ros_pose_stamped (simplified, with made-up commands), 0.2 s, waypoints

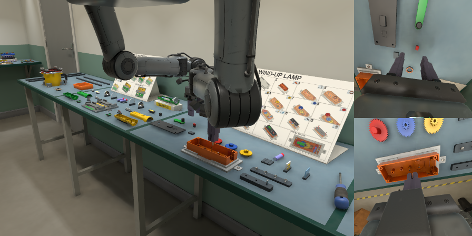R 307 -35 884, 0 0 -100, -1 -100 0, 4. L 482 199 881, 0 0 -100, 100 -1 0, 44. Base. Camera -362 -514 1245, 67 66 -34, 70 -71 0
right_pose: {position: {x: 0.3073, y: -0.0348, z: 0.8840}, orientation: {x: 1.000, y: -0.005, z: -0.001, w: 0.001}}
right_gripper: {position: 0.0035}
left_pose: {position: {x: 0.4817, y: 0.1990, z: 0.8806}, orientation: {x: -0.711, y: -0.704, z: -0.001, w: 0.000}}
left_gripper: {position: 0.0441}
base: {forward: 0.0000, left: 0.0000, turn_left: 0.000}

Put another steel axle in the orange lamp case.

right_pose: {position: {x: 0.3116, y: -0.0051, z: 0.8815}, orientation: {x: 1.000, y: -0.004, z: -0.001, w: -0.001}}
right_gripper: {position: 0.0000}
left_pose: {position: {x: 0.4817, y: 0.1988, z: 0.8806}, orientation: {x: -0.711, y: -0.704, z: 0.000, w: 0.000}}
